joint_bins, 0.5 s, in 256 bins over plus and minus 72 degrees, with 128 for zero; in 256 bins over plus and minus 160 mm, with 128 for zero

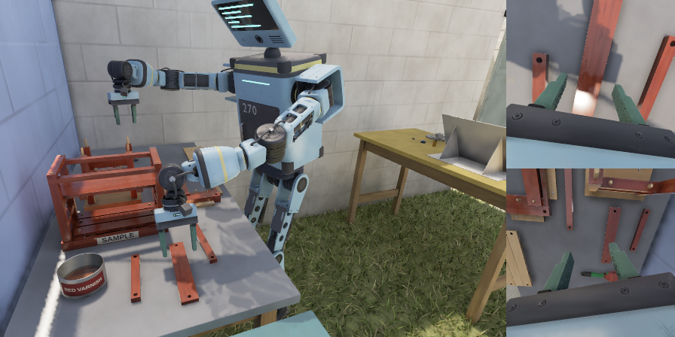R joints 95 47 -74 80 85 -102 123, 529 -343 1102, 1 0 -100, 100 -1 1, 56. L joints 77 17 -72 39 53 -81 94, 622 298 871, 7 25 -97, 95 -31 -1, 71. Torso joints 512. Base. Camera 920 949 1402, -61 -70 -37, -77 64 4

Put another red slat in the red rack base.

128 128 128 128 128 128 128 130 126 123 128 118 127 134 125 165 128 128 128 128
